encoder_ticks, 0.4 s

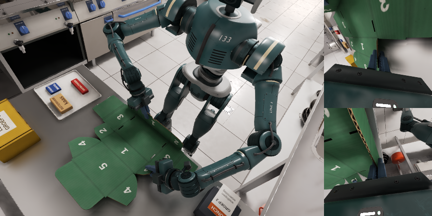R joints 62 39 -78 109 81 -65 -26, 403 -40 64, -3 48 -88, -100 -2 2, 3. L joints 62 36 -70 63 113 -64 -14, 572 138 48, 5 -71 -70, 45 64 -62, 8. Torso joints 461. Base. Camera 798 281 806, -51 -33 -79, -67 73 13
2758,2496,1160,3290,2975,1306,1749,3,2752,2453,1246,2765,3332,1323,1886,8,461,0,0,2048

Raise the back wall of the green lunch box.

2762,2496,1160,3291,2963,1306,1759,0,2730,2472,1269,2801,3314,1302,1683,1,461,0,0,2048
